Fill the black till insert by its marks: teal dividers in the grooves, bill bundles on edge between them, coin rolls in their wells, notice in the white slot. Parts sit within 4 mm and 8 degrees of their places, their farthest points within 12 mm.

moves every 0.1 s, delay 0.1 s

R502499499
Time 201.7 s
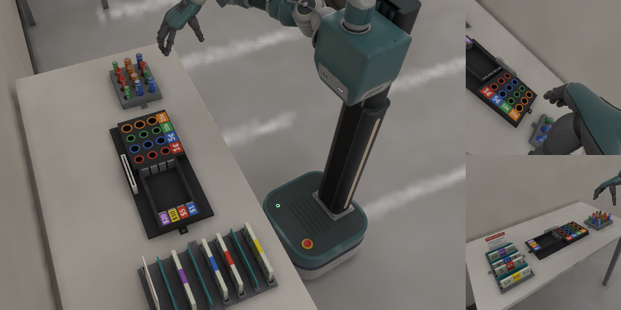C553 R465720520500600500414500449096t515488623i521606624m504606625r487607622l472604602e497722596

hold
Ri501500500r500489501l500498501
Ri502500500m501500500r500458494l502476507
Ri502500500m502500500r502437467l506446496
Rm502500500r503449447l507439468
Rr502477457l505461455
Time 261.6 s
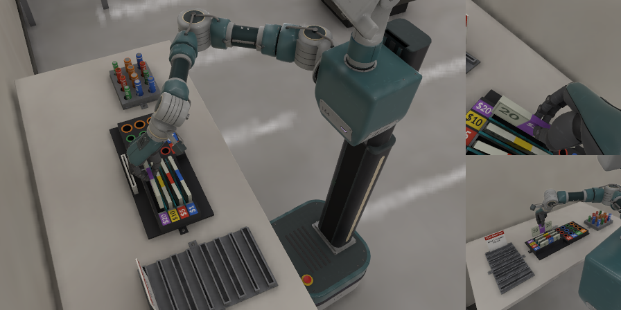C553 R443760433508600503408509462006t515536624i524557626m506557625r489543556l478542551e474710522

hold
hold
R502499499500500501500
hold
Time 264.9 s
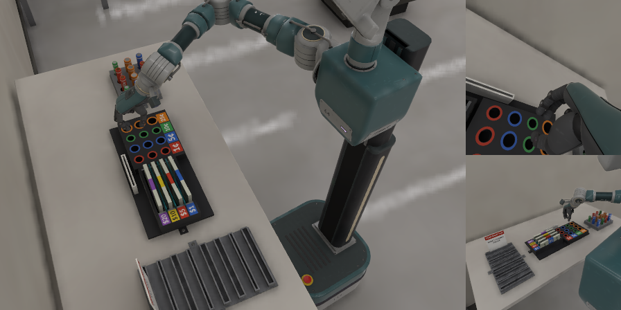C553 R424766487505600500401504489026t515526625i524567625m506567625r490541566l479539559e495711560

R483498551501508502500
R483498551501508502500
R483499551500508501500
R483499552500509501500
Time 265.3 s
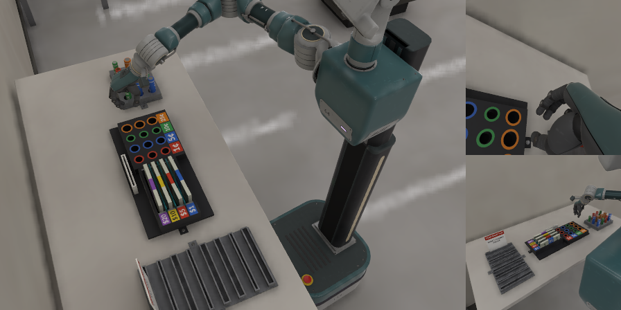C553 R418765506503600500400503500026t515526625i524567625m506567625r490540566l479539559e501710565

R483499552501509502500
R483499551501508502500
R483498551500508501500
R483498551500508501500
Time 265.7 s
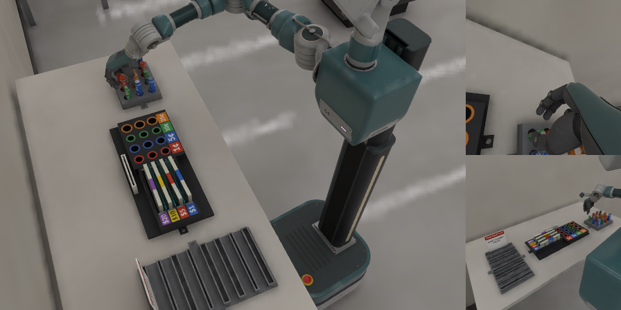C553 R410765528501600500401501512026t515526625i524567625m506567625r490540566l479539559e505709569

R483499551500507502500
R483501552501507502500
R483503551501508501500
R484506547501508501500
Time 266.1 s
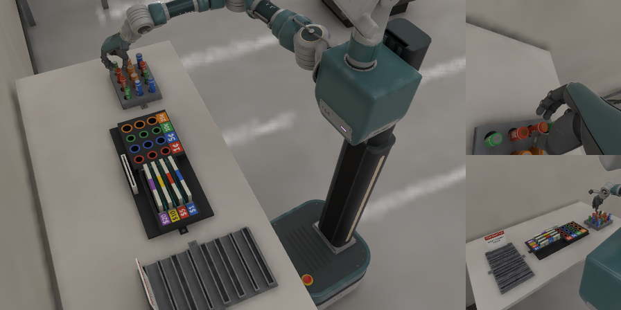C553 R403766549500600499403500522026t515526625i524567625m506567625r490540566l479539559e507709570

R489512536501507502500
R494515522500505502500
R499510509500503501500
R501503502
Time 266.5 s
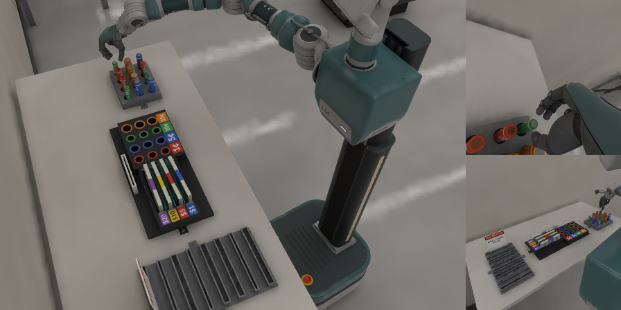C553 R397771565499600499405499532026t515526625i524567625m506567625r490540566l479539559e504711568

hold
hold
hold
R500507498t500503500i500498500m500497500
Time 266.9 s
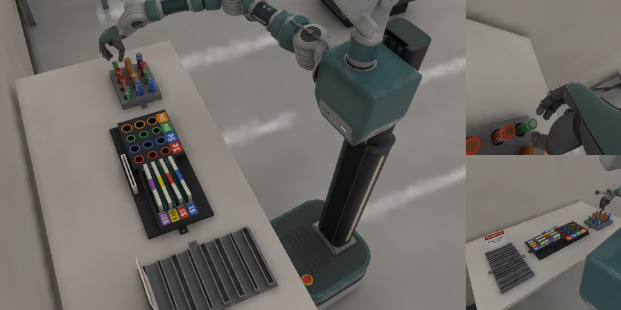C553 R397771566499600500406499533026t515526625i524567625m506567625r490540566l479539559e504711567

R499514496t500506500i500496500m500495500
R499516496m500495500
R501512497t500505500i500496500m500495500
R502506499t500505500i500496500m500495500
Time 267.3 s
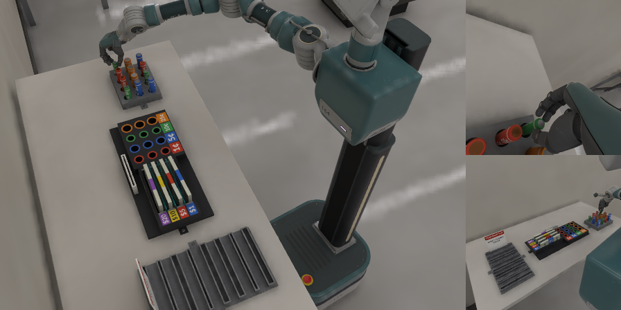C553 R396777565499600500406499533016t515532625i524563625m506562625r490540566l479539559e502712566

R502501500t500505500i500496500m500495500
Rt500500499i500496501m500499500
Rt500505499i499499500m500498499
Rt501511497i499497499m500496498r500500498l500500499
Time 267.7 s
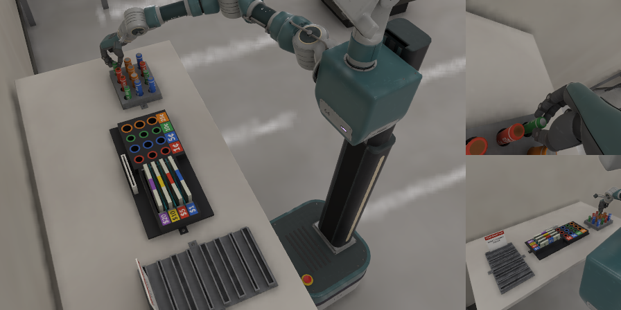C553 R396778565499600500406499533013t515532625i524560626m507560626r490540566l479539559e502712566

Rt502516495i499495497m499494497r500500497l501500497
R502496499t501516495i499494497m499493497
R502491499i499492497m499492497r500500497l501501497
R501480500r500500497
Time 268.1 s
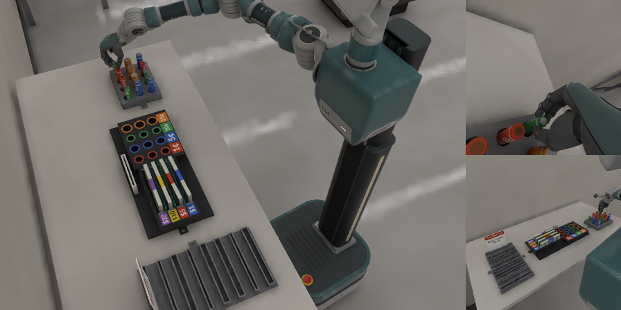C553 R396778565499600500406499533010t515535624i524561625m506559625r490540563l479539557e502712566

R502469499l500500498
R503457497r500500497l500500498
R506450492
R513455480r500501497l500501498
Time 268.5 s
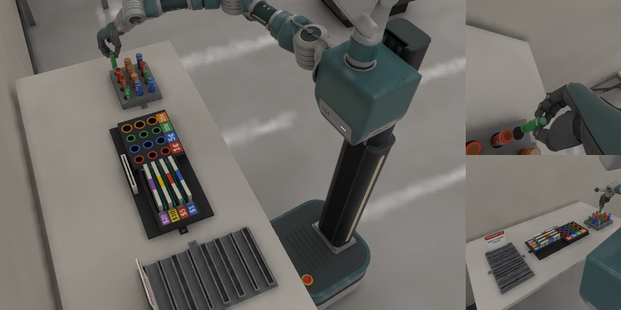C553 R397761564498600500406499533009t515535624i524561625m506558625r490540559l479540554e504710568

R522468467
R528484457
R530496453r500501499l500501499
R531503451
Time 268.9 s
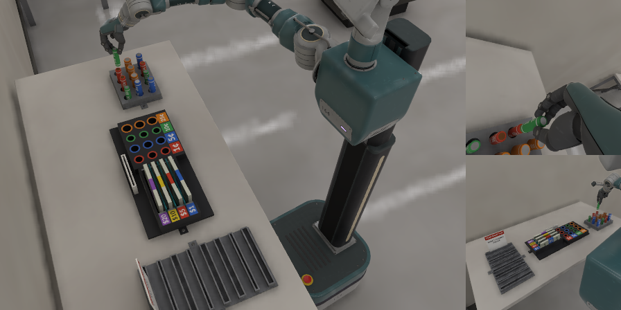C553 R405753550498600500406498533009t515535624i524561625m506558625r490541557l478541552e508708571

R532505451
R532505451499500500500r500501499l500500499
R531504452
R531505452
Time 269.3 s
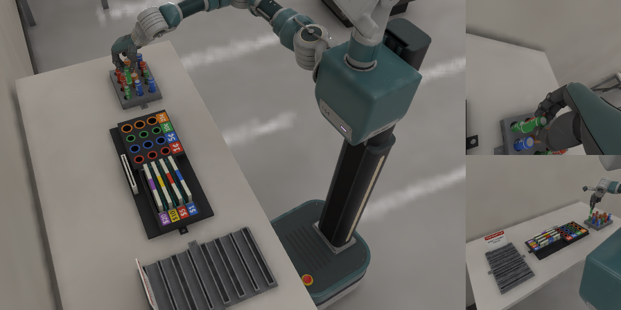C553 R417755530498600500406498533009t515535624i524561625m505558625r490542556l478542551e510708572

R531506452
R531508451
R531509452
R531513453
